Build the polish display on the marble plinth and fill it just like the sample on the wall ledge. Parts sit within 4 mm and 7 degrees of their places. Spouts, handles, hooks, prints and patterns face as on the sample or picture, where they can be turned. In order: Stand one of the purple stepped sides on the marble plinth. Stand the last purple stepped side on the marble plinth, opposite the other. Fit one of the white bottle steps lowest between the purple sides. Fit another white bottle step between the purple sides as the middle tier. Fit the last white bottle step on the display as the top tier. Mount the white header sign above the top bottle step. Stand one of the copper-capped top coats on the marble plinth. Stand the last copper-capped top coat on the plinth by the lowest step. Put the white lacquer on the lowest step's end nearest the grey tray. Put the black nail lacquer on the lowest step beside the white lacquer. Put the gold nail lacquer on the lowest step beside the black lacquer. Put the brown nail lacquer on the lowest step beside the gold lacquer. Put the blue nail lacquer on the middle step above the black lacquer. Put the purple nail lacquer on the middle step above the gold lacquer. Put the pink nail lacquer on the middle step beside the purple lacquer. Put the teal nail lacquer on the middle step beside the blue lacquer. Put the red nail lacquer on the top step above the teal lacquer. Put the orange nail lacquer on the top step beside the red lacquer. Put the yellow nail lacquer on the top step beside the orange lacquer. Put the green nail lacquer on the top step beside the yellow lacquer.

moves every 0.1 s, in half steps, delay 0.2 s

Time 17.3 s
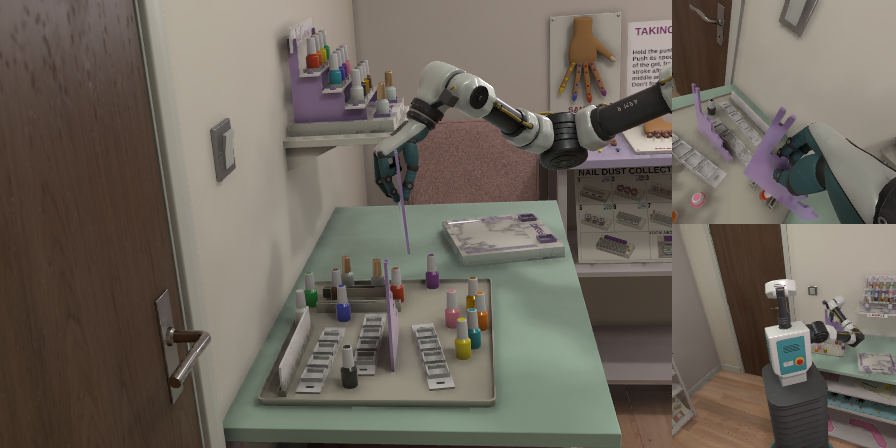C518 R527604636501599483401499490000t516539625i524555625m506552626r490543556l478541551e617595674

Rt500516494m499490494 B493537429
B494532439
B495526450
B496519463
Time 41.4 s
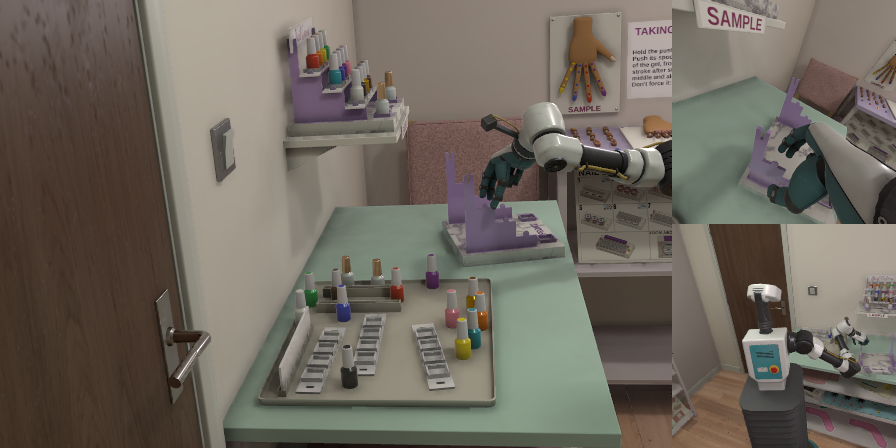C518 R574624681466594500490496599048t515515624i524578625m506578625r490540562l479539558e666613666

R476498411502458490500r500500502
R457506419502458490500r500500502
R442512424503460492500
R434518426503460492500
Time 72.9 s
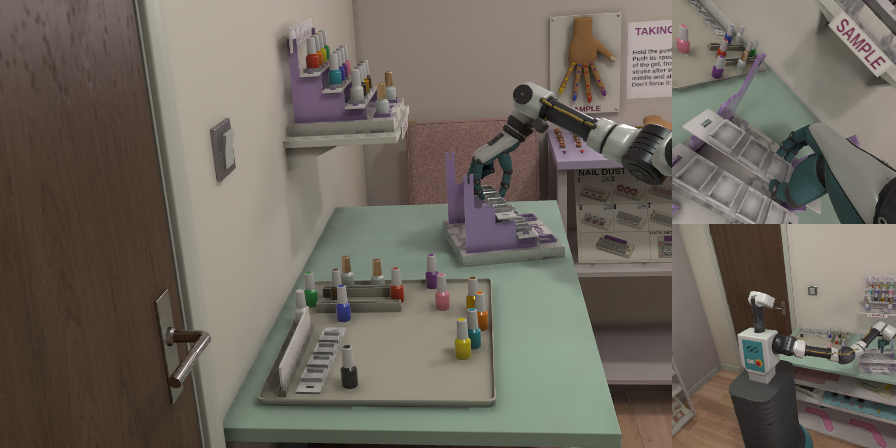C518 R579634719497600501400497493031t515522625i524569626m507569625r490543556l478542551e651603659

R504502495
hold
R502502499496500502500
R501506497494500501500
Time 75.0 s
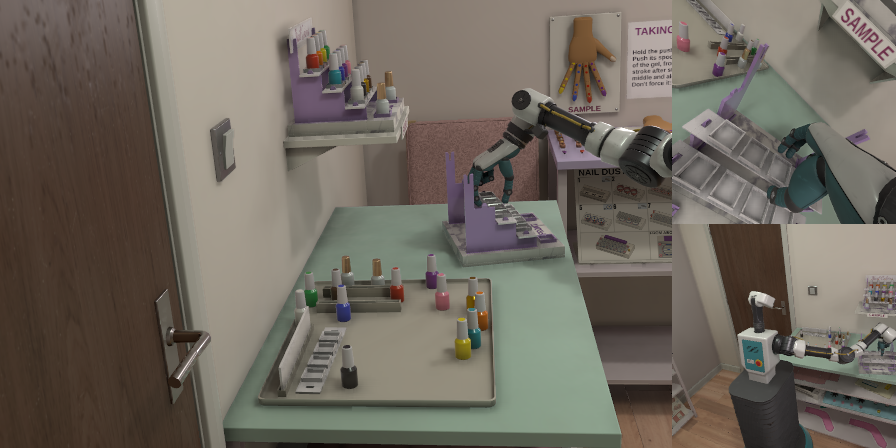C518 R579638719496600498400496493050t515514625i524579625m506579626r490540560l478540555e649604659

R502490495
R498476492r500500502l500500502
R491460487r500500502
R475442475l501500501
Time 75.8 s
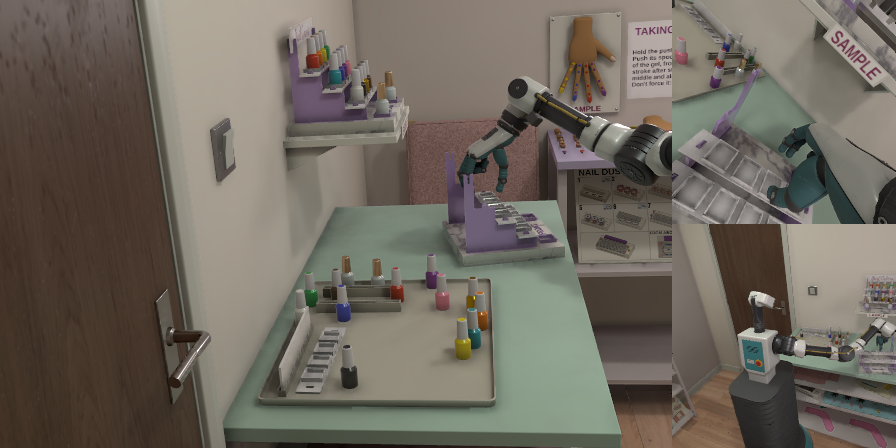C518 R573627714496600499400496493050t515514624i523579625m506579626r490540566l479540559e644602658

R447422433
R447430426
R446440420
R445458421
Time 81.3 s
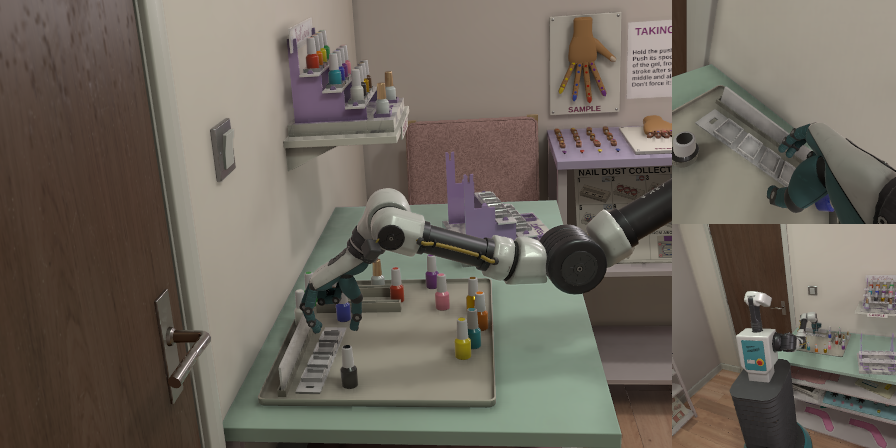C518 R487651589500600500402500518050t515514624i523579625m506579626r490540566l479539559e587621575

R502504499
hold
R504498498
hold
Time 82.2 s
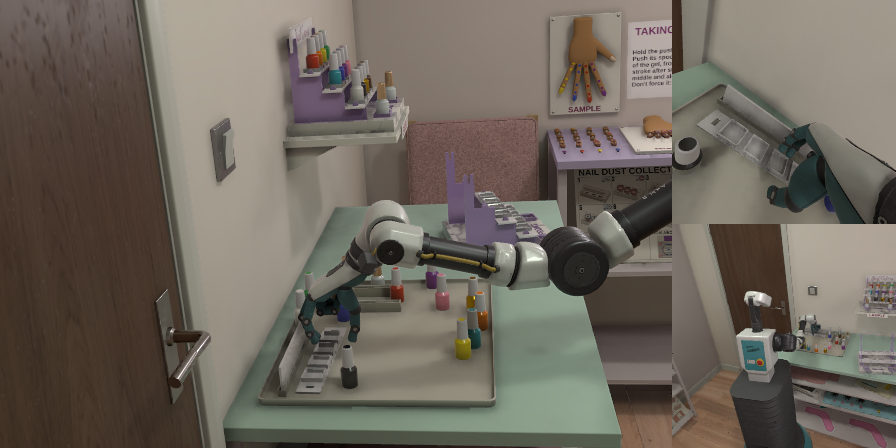C518 R486654589500600500402500519050t515514624i523579625m506579626r490540566l479539559e588622574

R502510499501500502500
R512506496
R521502493
R528500492i500499500
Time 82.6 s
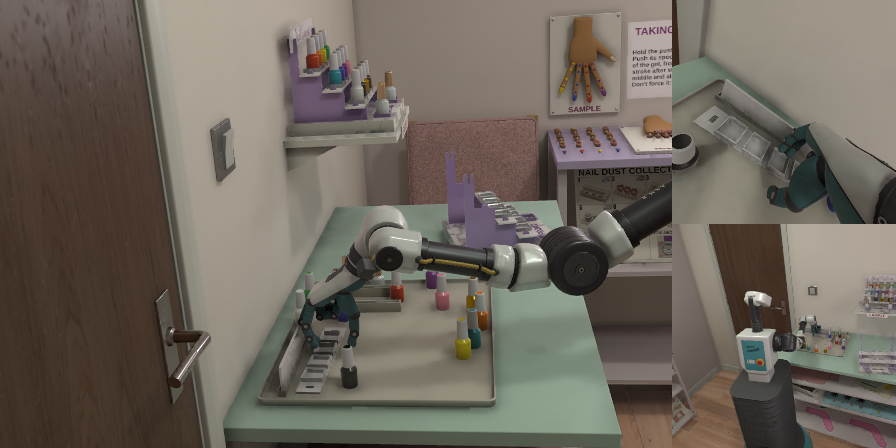C518 R486656589500600500402500520050t515514624i523580625m506579626r490540566l479539559e588623574

R526498493
R518494495
R505490497i500498500m501500500
R485486501
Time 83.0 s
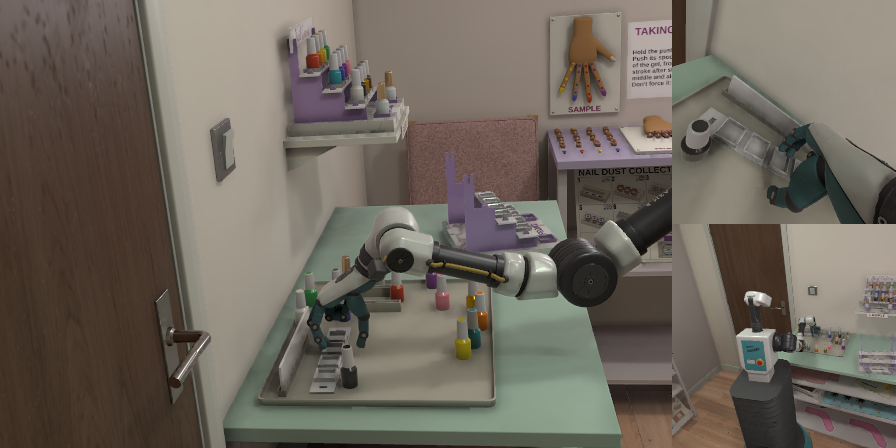C518 R490657588499600500402499520050t515514624i524580625m506579626r490540566l479539559e591628574

R471486504
R475490504
R489494501m499500500
hold
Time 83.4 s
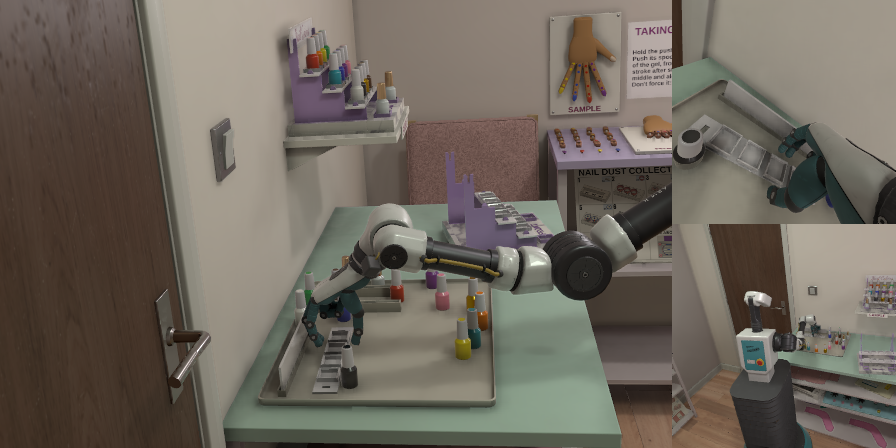C518 R486655589500600500402500520049t515514624i524578625m507579626r490540566l479539559e588622574

hold
hold
hold
R504504500500498500500
R507512501500496500500
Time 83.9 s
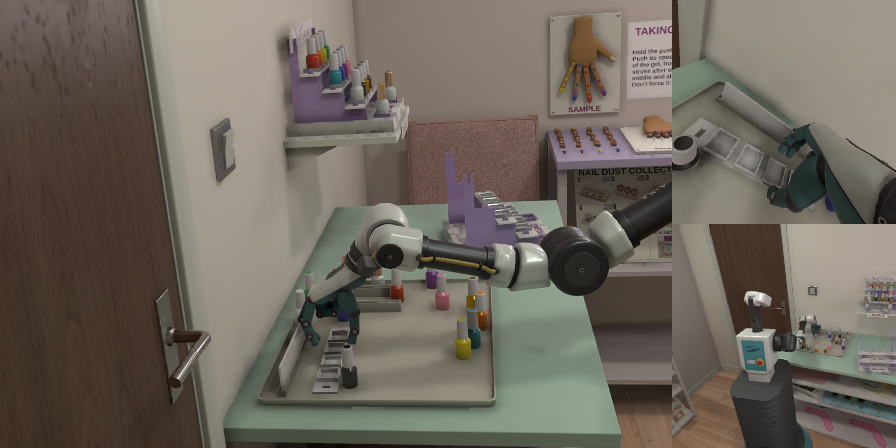C518 R486655589500600500402500520049t515514624i524578625m506579626r490540566l479539559e588622574

R507518501
R504516500500498500500
hold
R501500497
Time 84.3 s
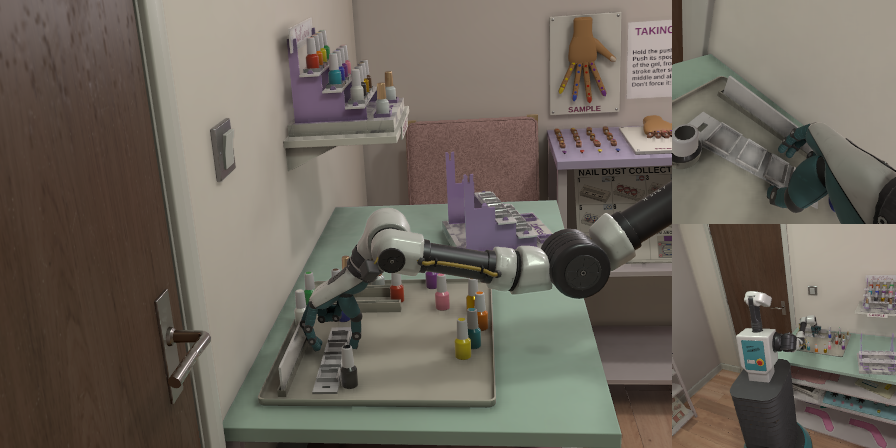C518 R487658589500600500402500518049t515514624i524578625m506579626r490540566l479539559e589623575

hold
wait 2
Rt500505500i500495500m500495500
hold
Rt500505500i500495500m500495500
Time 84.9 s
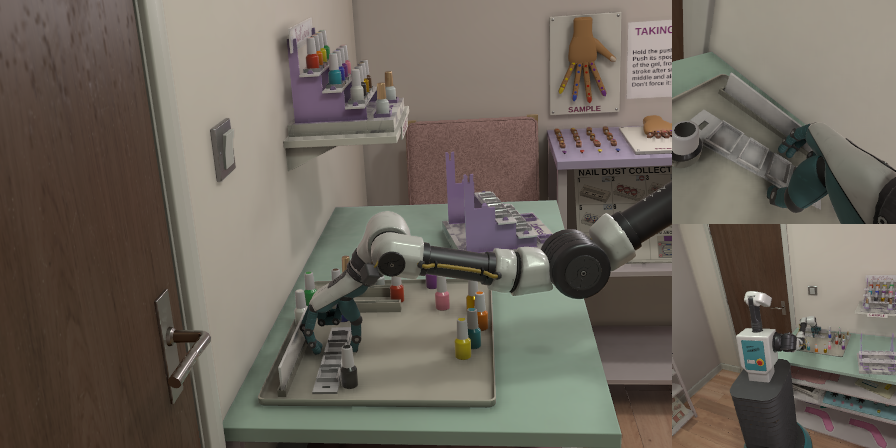C518 R486659589500600500402500518049t515515624i524578625m506579626r490540566l479539559e589623575

Rt500504500i500495500m500494500
Rt500504500i500495500m500494500
Rt500504500i500495500m500494500
Rt501500500i500495500m500500499
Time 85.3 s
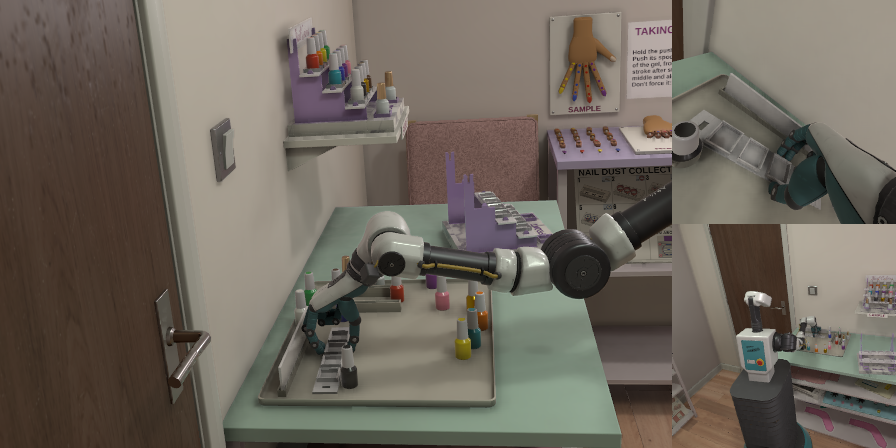C518 R486659589500600500402500518035t515521625i524571625m506571626r490540566l479539559e589623575

Rt500503499i500499500m500498499
Rt501509498i500498499m500497498r500500498l500500499
Rt501511498i500497499m500495499r500500497l500500497
Rt501511498i499496499m500495499r500500497l501500497
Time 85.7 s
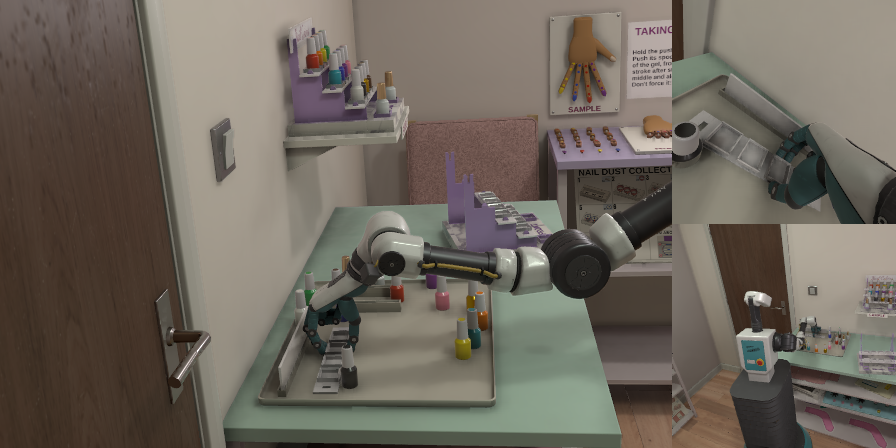C518 R486659589500600500402500518033t515520624i524568626m506569625r490540566l479539559e589623575

Ri499495499m500494499r500500497
Rr500500497l501501498
Rr500500497l500500498
Rr500500497l500500498
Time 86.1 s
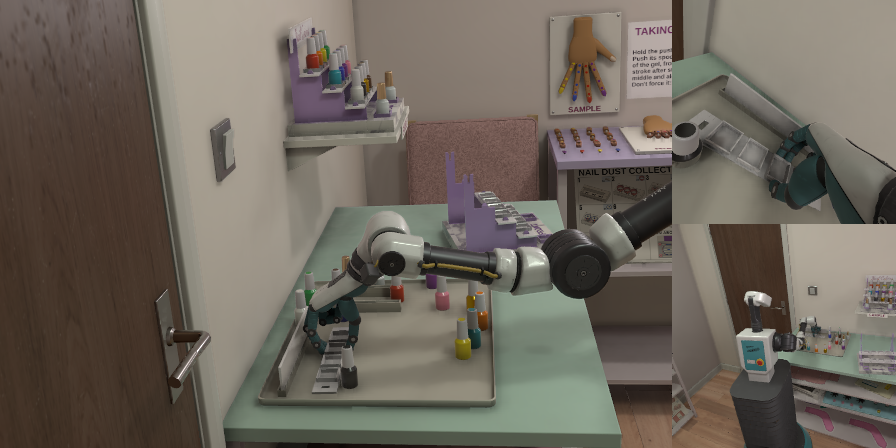C518 R486659589500600500402500518032t515522624i523568625m506569625r490540563l479539556e589623575

R502494499r500500497l500500498
R502482499
R500464500r500501498l500501498
R496436500
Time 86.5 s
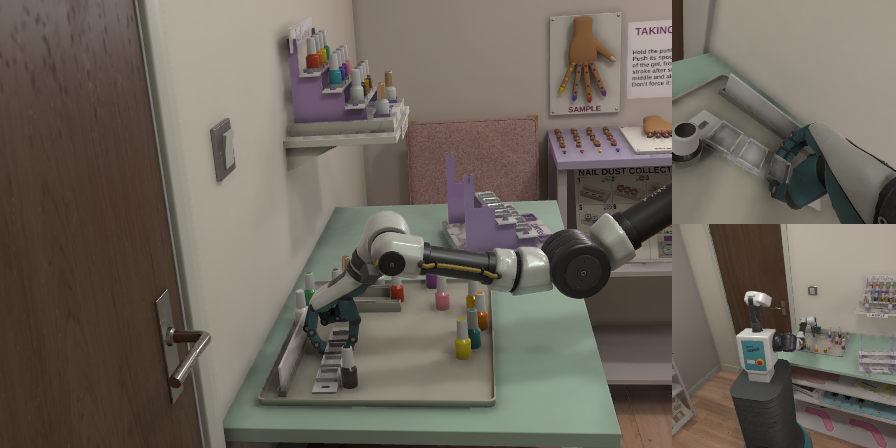C518 R486659589500600500402500518031t515522624i523568625m506569625r490540559l479540553e588623575

R495420503
R496414505t500510498r500501499l500501499
R503420510
R513430525
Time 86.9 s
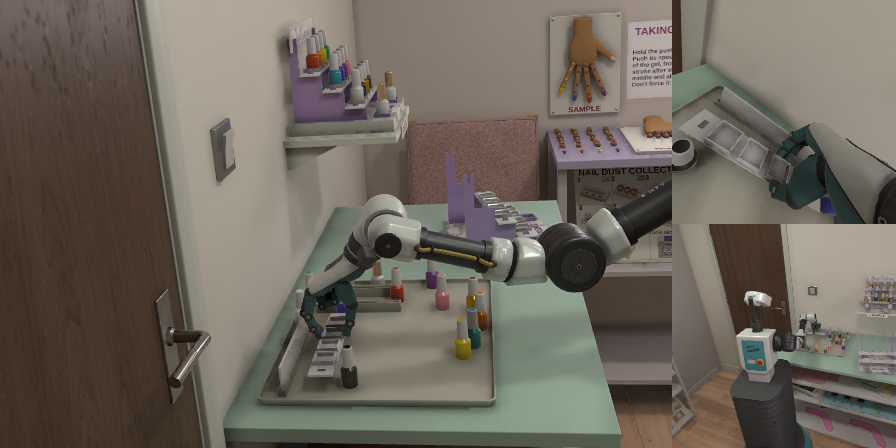C518 R485647590500600500402500518031t515522624i523568625m506569625r490541557l478541552e585618575

R523438544r499501499
R534450561
R539458565
R534468557
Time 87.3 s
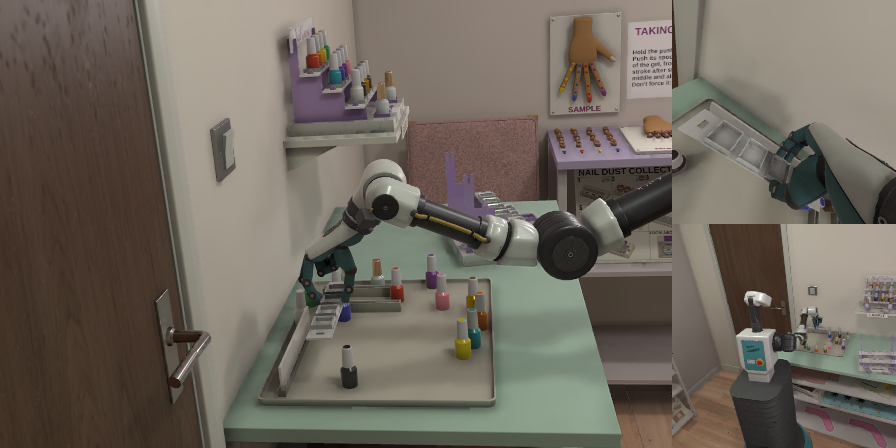C518 R488634596500600500402500518031t515522624i523568625m506569625r490542556l478541551e585616580

R527474542
R516484521
hold
hold
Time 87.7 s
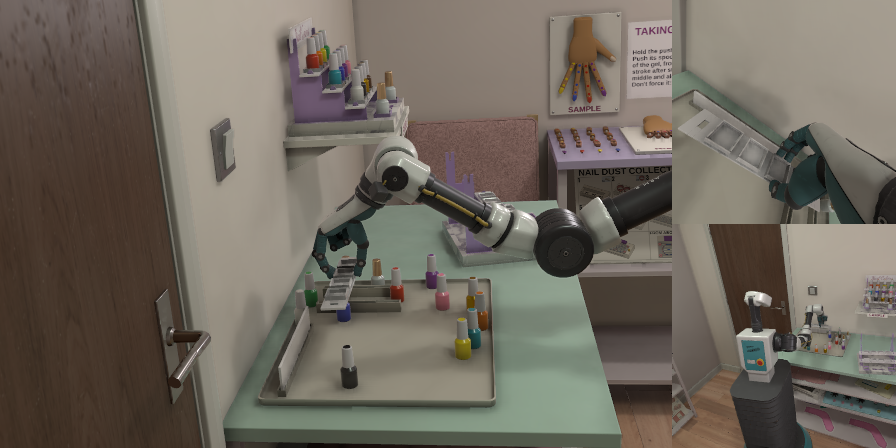C518 R494629607500600500402500518031t515522624i523568625m506569625r490542556l478541551e586618587

hold
B500500499
B500498491
B500493475
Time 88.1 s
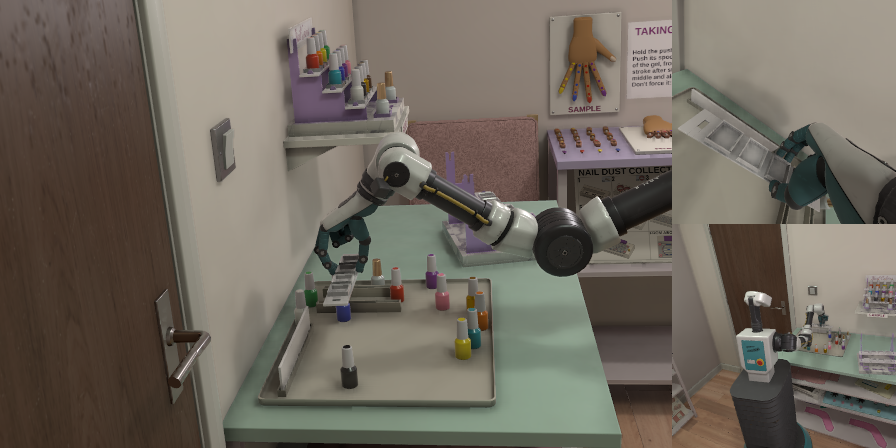C518 R494629607500600500402500518031t515522624i523568625m506569625r490542556l478541551e586618587

B500488458
B499485444
B499483435
B499482431
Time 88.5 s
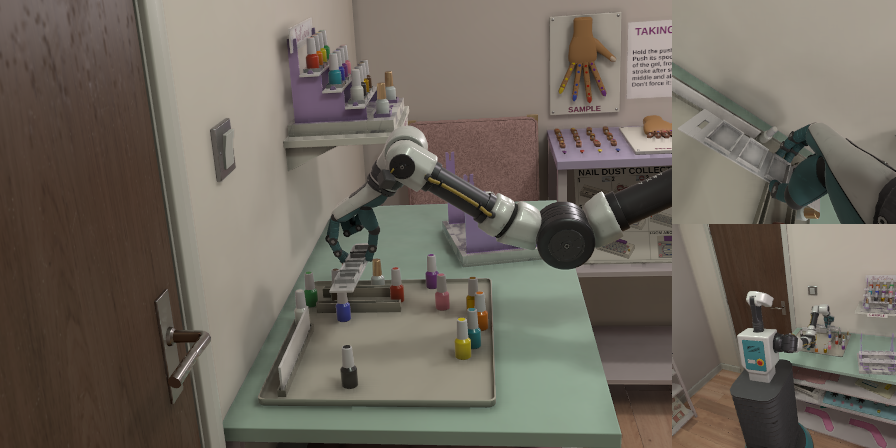C518 R505629635500600500405500531031t515522624i523568625m506569625r490542556l478541551e592618600

B499482433
B499484441
B500488454
B500492469
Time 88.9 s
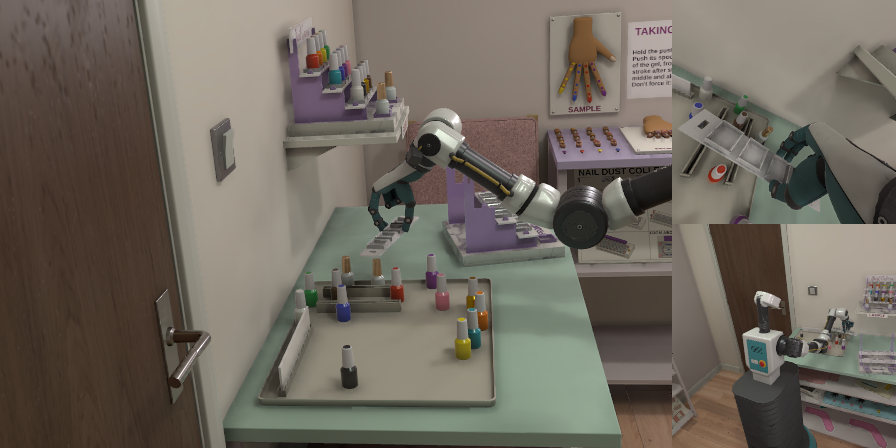C518 R524629667500600500411500546031t515522624i523568625m506569625r490542556l478541551e607618620

hold
hold
hold
R502496499
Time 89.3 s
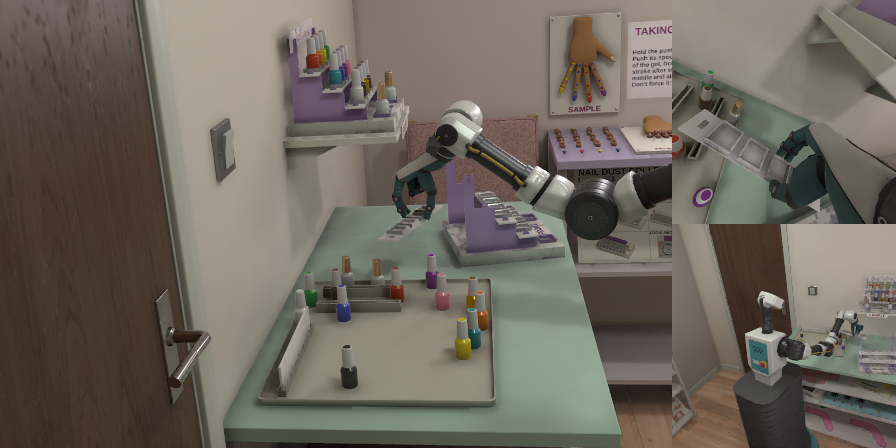C518 R532629676500600500414500551031t515522624i523568625m506569625r490542556l478541551e611618625

Rt499510499m500494498r500501499
hold
hold
hold
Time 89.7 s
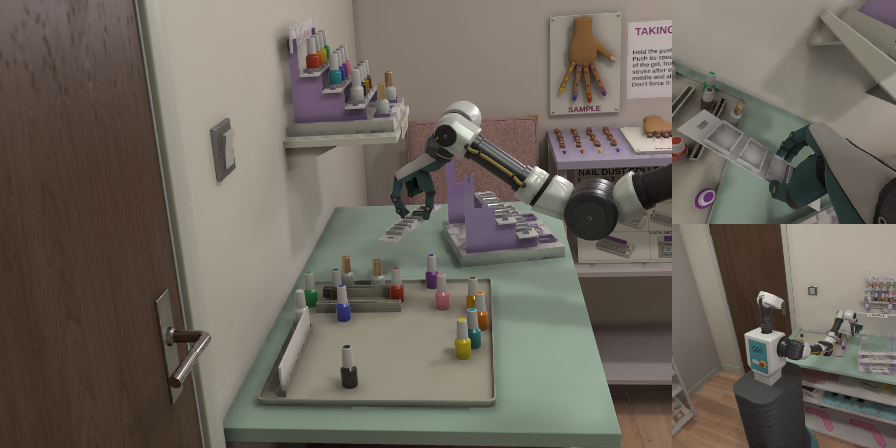C518 R532629676500600500414500550031t514522625i523568625m506569625r490543556l478541551e611618626

R504492498500498500500
R515476508500492500500
R531454520501484502500
R548432536503474501500
R558420546503468501500
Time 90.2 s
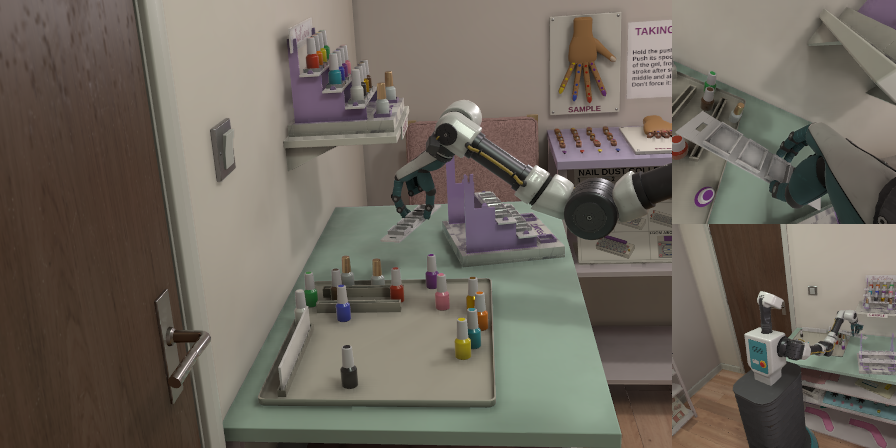C518 R533627678500600500412500548031t514522625i523568625m506569625r490543556l478541551e612617628

R564414557501468502500
R563420564501470502500
R566428574501472502500
R570440581501472502500
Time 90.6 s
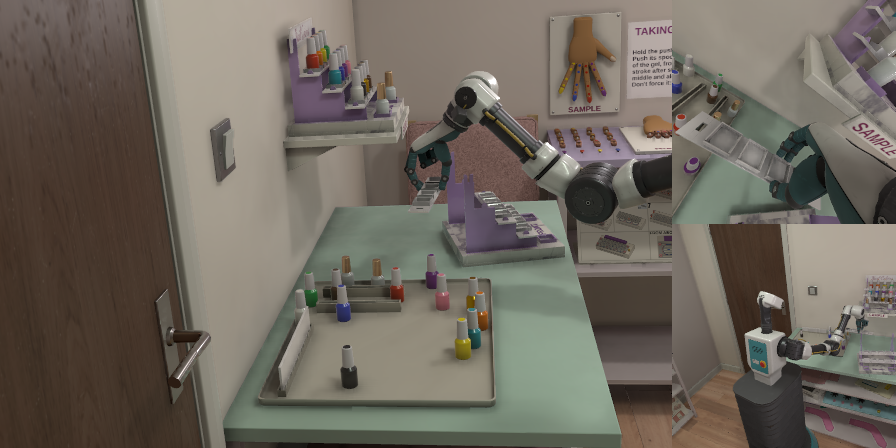C518 R544612688499600501404499529031t514522625i523568625m506569625r490543556l478541551e618610642

R580456582501474502500t501511498i500496499
R585472580501474502500
R577486573501478502500
R562496567501482502500
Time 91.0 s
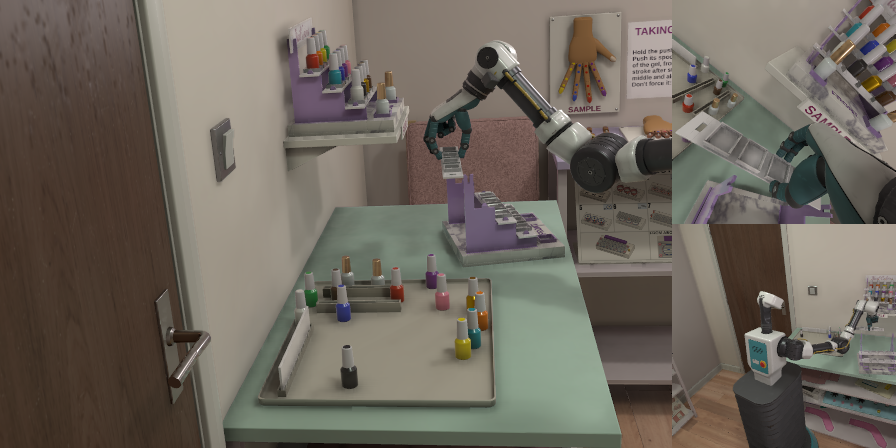C518 R558602704498600502401498510031t514522625i524568625m506569625r490543556l478541551e627600655

R540518549501488502500
R523540535
R510570519500498500500
R507586512
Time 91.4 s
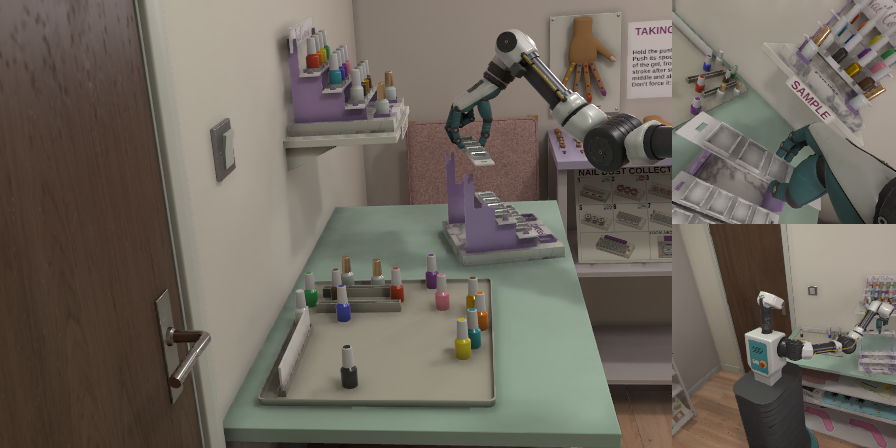C518 R569605717496600502400496499031t514522625i524568625m506569625r490543556l478541551e634596661

R505582504
R504560498
R503534496
R503516496
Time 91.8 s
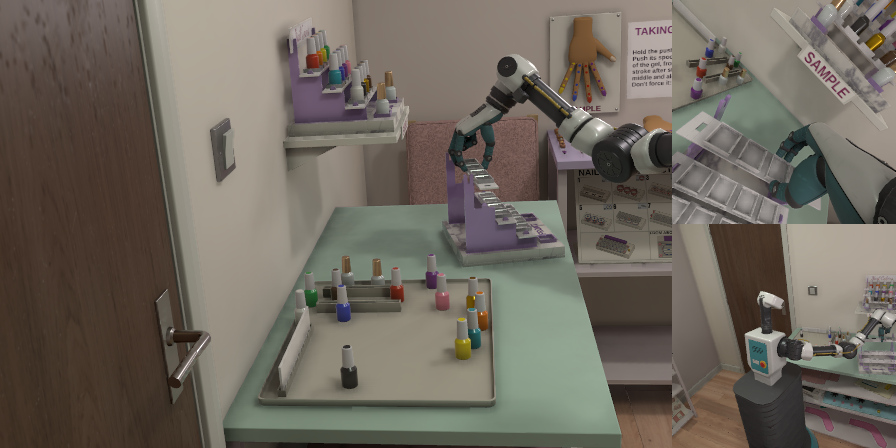C518 R570620719496600502400496499031t514522625i524568625m506569625r490543556l478541551e638605662

hold
Rt502511498
hold
R503496496
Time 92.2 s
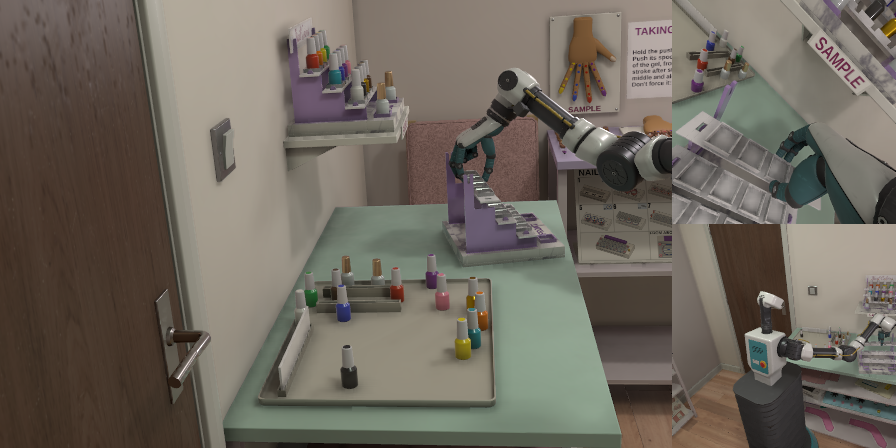C518 R570624719496600502400496499031t514522625i524568625m506569625r490543556l478541551e639606662

hold
hold
R501496497500498500500
hold
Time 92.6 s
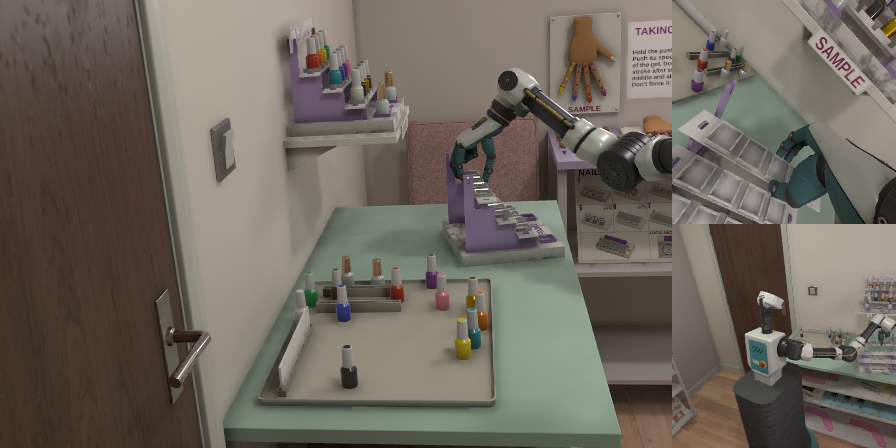C518 R570624719496600502400496499031t516522625i524568625m506568625r490543556l478541551e639606662

hold
R502494495
hold
hold
R503496496
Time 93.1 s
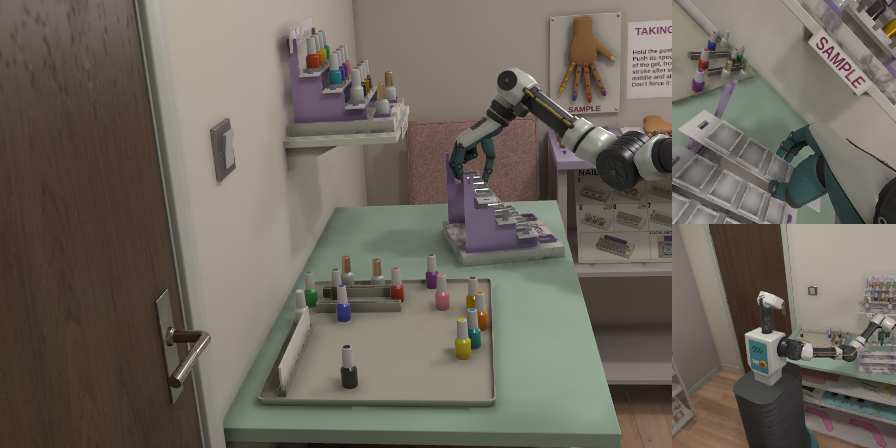C518 R570624719496600502400496498031t516522625i524568625m506568625r490543556l478541551e639606662

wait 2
R500496496
R495498496
R491500496501498497500
R491500496
R494500494
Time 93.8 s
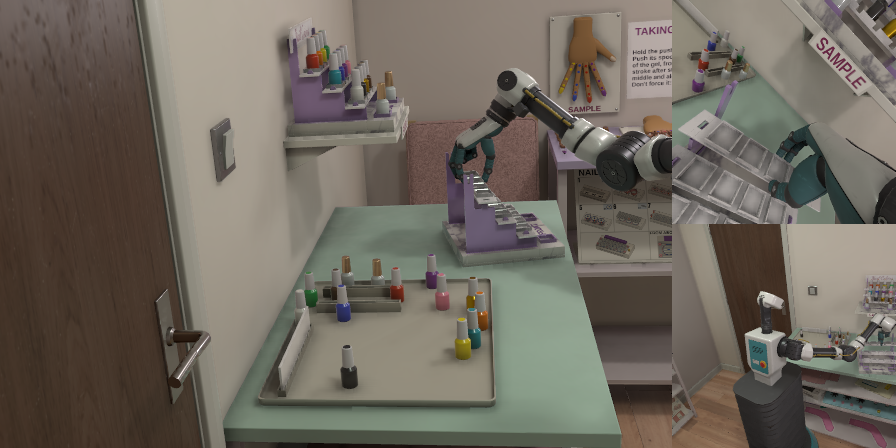C518 R569624719496600502400496498031t516522625i524568625m506568625r490543556l478541551e637605661

R500502496t500510498
R503502496
R503504496503500501500
hold
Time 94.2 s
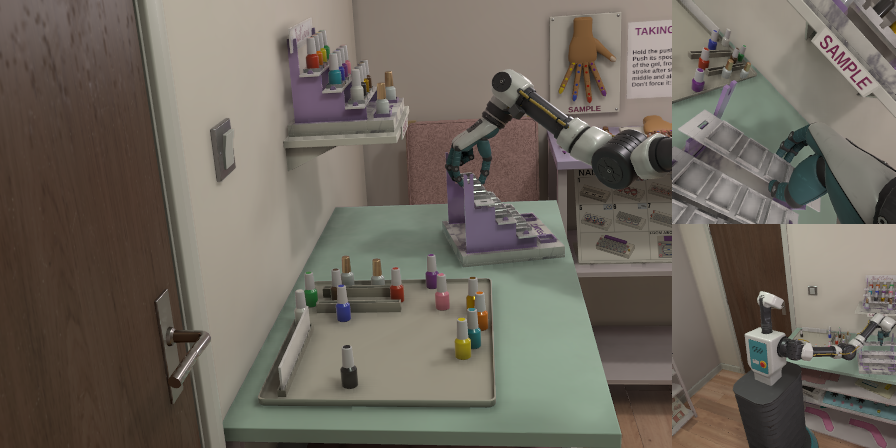C518 R568626719498600502400498497031t516522625i524568625m506568625r490543556l478541551e636605661

R503502496
R503502496497500499500
R503506496495500498500
R501506497494500501500
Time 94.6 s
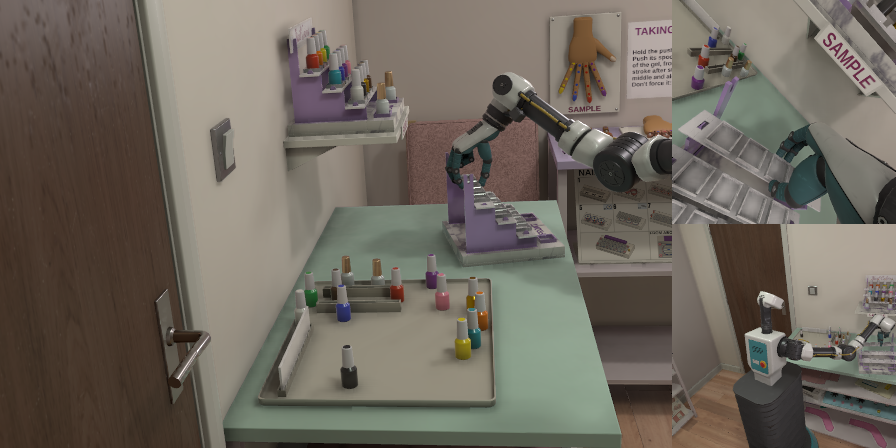C518 R568627719497600503400498497031t515522625i524568625m506568625r490543556l478541551e637606660

R501506497496500500500
hold
hold
hold
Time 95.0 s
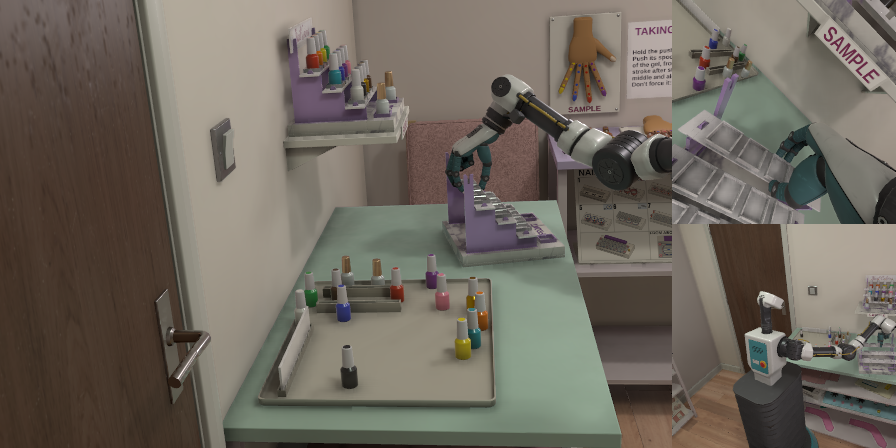C518 R568629719498600499400498497031t515522625i524568625m506568625r490543556l478541551e636604661

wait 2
Rt499507498i500498499m500496498
Rt500502500i500499500m500499500
Rt500499500i500501500m500501500
Rt500497500i500503500m500504500
Rt500495500i500507500m500506500r500500501
Rt500494500i500508500m500507500r500499502l501498503
Rt500497500r500498506l501498505
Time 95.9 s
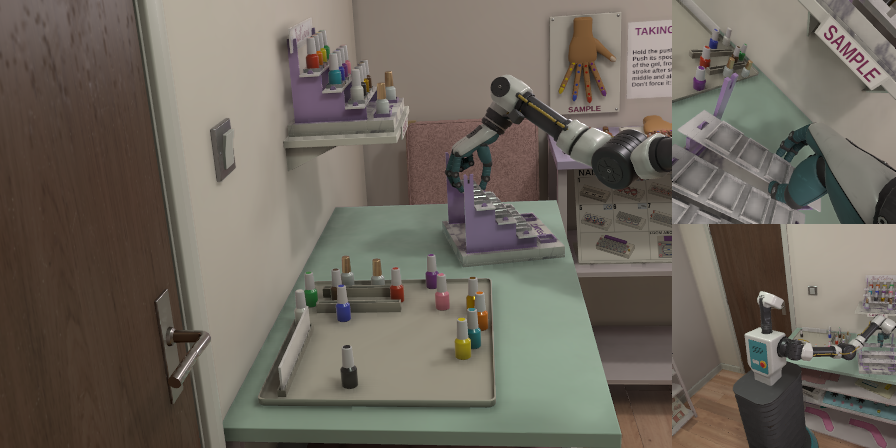C518 R568629719498600499400498497037t515519625i524571625m506571625r490543556l478541551e636604660

Rr500499504l500499503
R504492495t500501500r500497504l500500505
R507478492500502500500r500498504l500500504
R511462487500508500500l501500504
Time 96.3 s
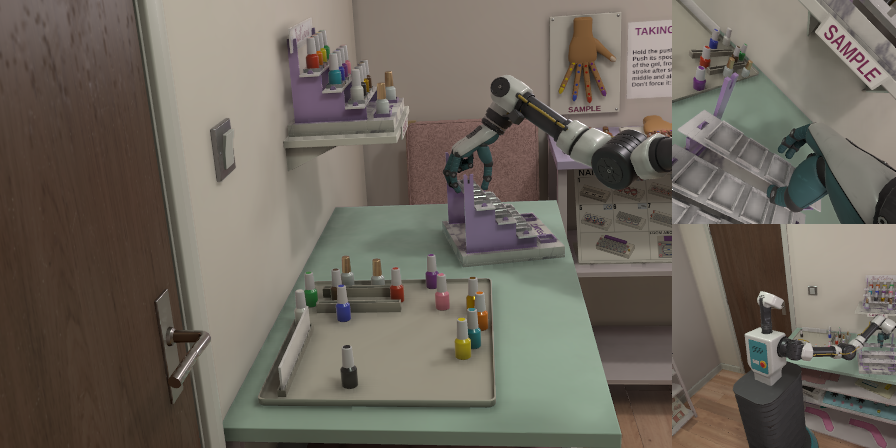C518 R568629719498600499400498497047t515515625i524578625m506577625r490541561l478539555e636605661

R523448474501518502500
R536442461501526502500r500501501
R545434444500530500500r500501501
R550428431500532500500r500501501
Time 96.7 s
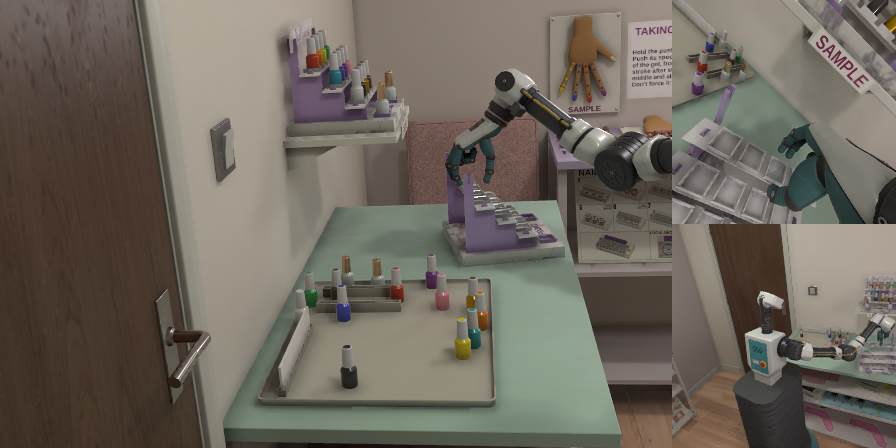C518 R570622716497600500400497505046t515516625i524578625m506577625r490539565l479539559e642610662

R553428420499532498500
R558430417499532498500
R561432423497532499500
R565436430498530501500
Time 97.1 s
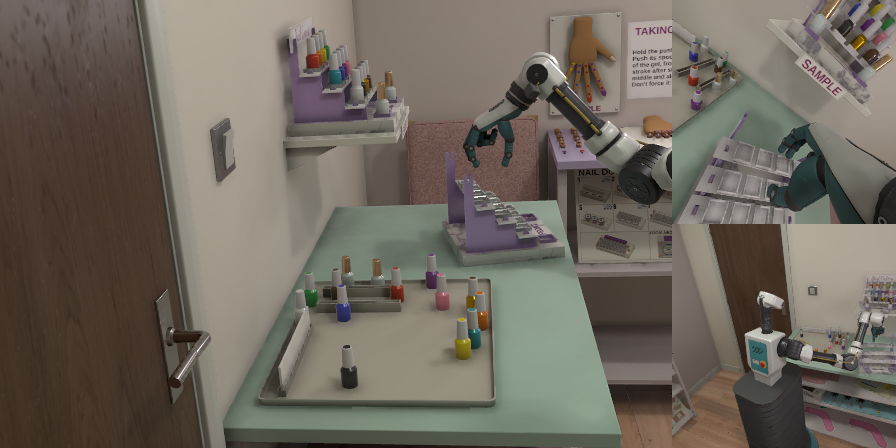C518 R580609703498600501403497526046t515516625i524578625m506577625r490540566l479539560e655615665

R559448444498526501500
R547460457499520498500
R527476474497512499500
hold
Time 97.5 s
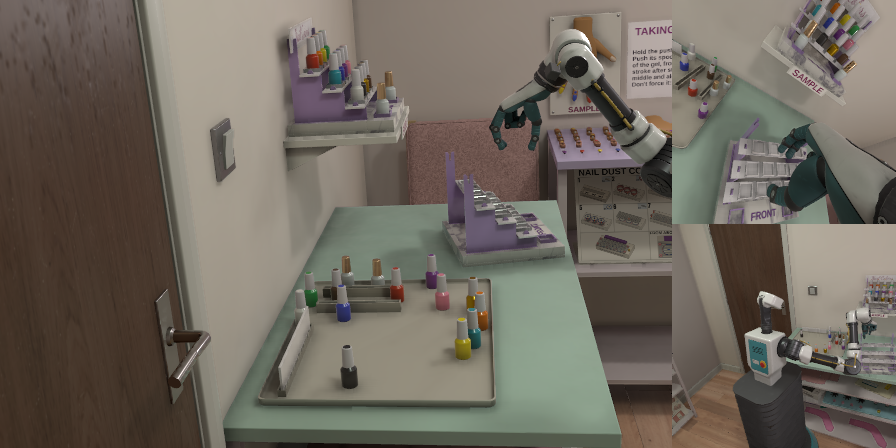C518 R592598691497600501410497544046t515516625i524578625m506577625r490540566l479539560e666611669

R503494496
hold
R501494497
B500500501
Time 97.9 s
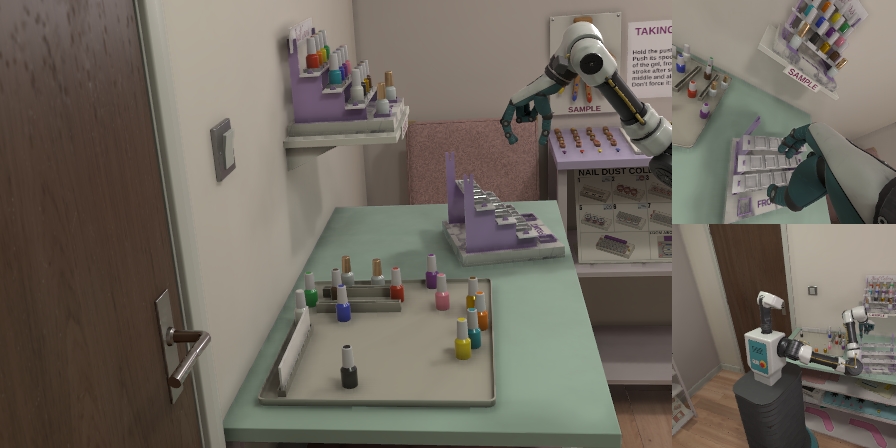C518 R594597689498600500412498547046t515516625i524578625m506577625r490540566l479539560e668610670

B499498506
B499496515
B498494525
B497491534
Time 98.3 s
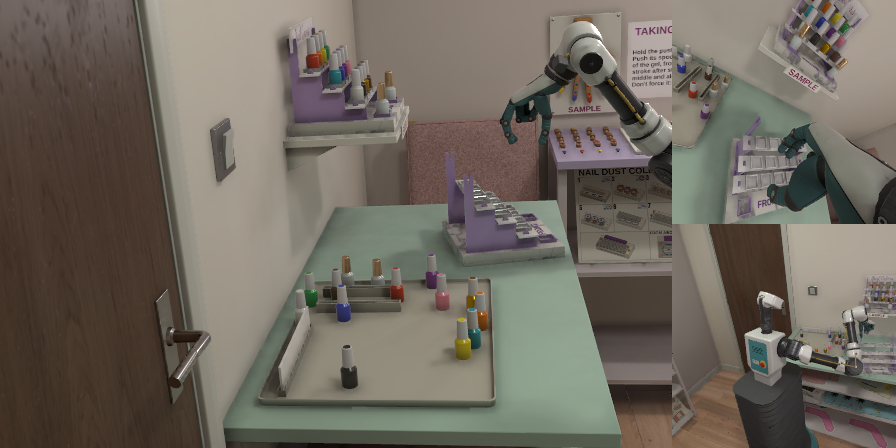C518 R593596688498600500411498546046t515516625i524578625m506577625r490540566l479539560e666610670

B496489543
B496487551
B496485559
B495482567
